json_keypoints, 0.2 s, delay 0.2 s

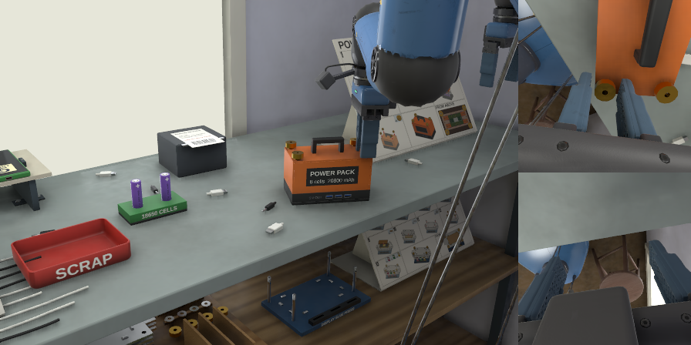R 351 -443 189, 0 0 -100, 0 -100 0, 94. L 360 -22 105, 0 0 -100, 81 -58 0, 30. Base. Camera -272 706 417, 75 -56 -36, -60 -80 0
{"right": {"points": [350.9, -442.9, 308.6, 350.9, -386.0, 188.6, 351.0, -500.0, 188.7]}, "left": {"points": [360.2, -22.2, 225.0, 380.1, -36.7, 105.0, 339.7, -7.7, 105.1]}, "base": [0.0, 0.0, 0.000]}

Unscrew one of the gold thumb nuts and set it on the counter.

{"right": {"points": [350.9, -442.9, 308.7, 350.8, -385.9, 188.6, 350.9, -499.9, 188.7]}, "left": {"points": [360.4, -22.6, 225.2, 360.0, -47.2, 105.1, 360.3, 2.6, 105.2]}, "base": [0.1, -0.1, 0.000]}
